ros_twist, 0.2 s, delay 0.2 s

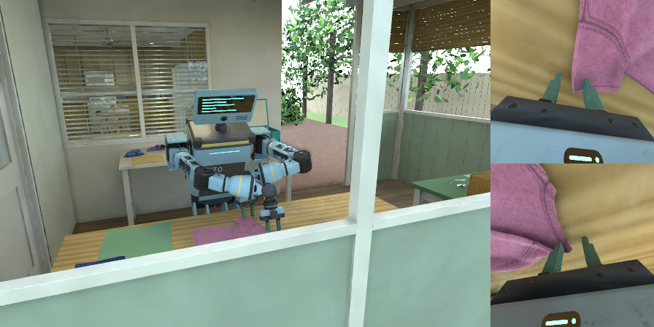R 568 110 826, 27 3 -96, 10 99 6, 36. L 316 72 822, 0 3 -100, 14 -99 -3, 40. Base. Camera 1818 -474 1547, -91 32 -26, 34 94 -2

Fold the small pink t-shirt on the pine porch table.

right_twist: {linear: {x: 0.002, y: 0.028, z: 0.000}, angular: {x: 0.04, y: -0.02, z: 0.00}}
right_gripper: {position: 0.036}
left_twist: {linear: {x: -0.003, y: 0.032, z: -0.004}, angular: {x: 0.03, y: 0.01, z: 0.00}}
left_gripper: {position: 0.040}
cmd_vel: {linear: {x: 0.000, y: 0.000}, angular: {z: 0.00}}
